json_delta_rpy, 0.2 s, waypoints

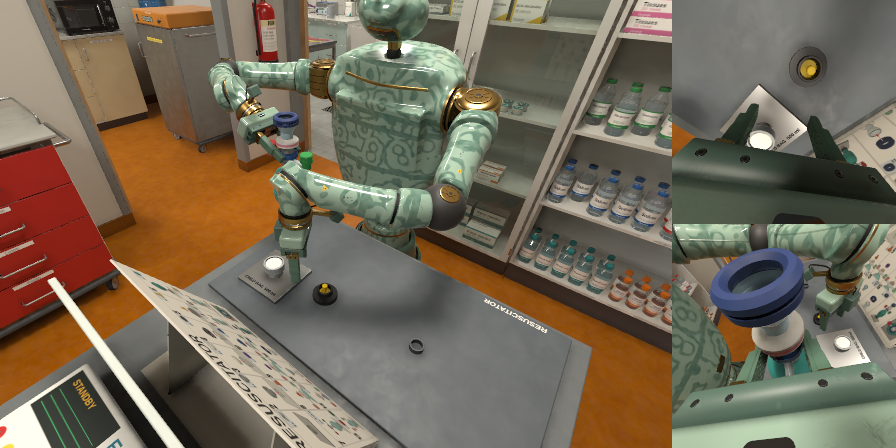R 409 -78 263, -3 86 -50, 100 4 0, 45. L 543 80 86, 0 0 -100, 84 55 0, 69. Base. Camera 925 489 625, -62 -49 -61, -63 77 2

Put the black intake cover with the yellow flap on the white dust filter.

{"right": {"position": {"x": -0.1, "y": -0.2, "z": 0.7}, "rotation": {"roll": 0.1, "pitch": 0.0, "yaw": 0.0}, "grip": 0.35}, "left": {"position": {"x": -5.5, "y": 25.5, "z": 3.6}, "rotation": {"roll": 0.0, "pitch": -0.1, "yaw": 8.5}}, "base": {"forward": 0.0, "left": 0.1, "turn_left": 0.0}}
